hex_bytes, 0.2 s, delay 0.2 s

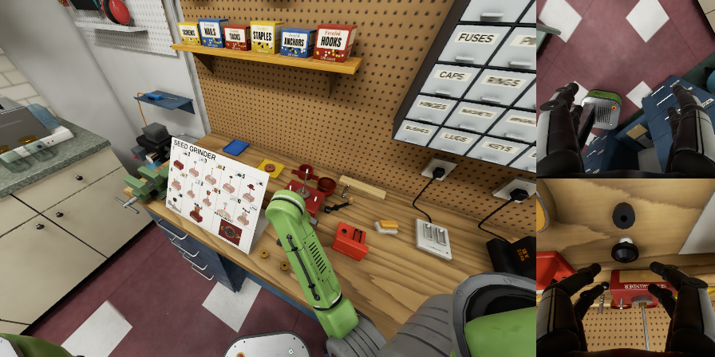R 108 561 355, 27 86 43, -85 0 53, 68, tips 18 -42 146, 18 42 147, -18 42 147, -18 -42 147. L -677 538 -1, 0 100 0, -25 0 97, 126, tips 18 74 147, 18 -74 147, -18 -74 147, -18 74 147. Base. Head -6 44. Camera 636, 0 70 71, 100 0 0

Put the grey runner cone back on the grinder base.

80980882A800800800760800800800800800800800800800800800800800800800800800800000800800800800800800800800800800800800800800800800800
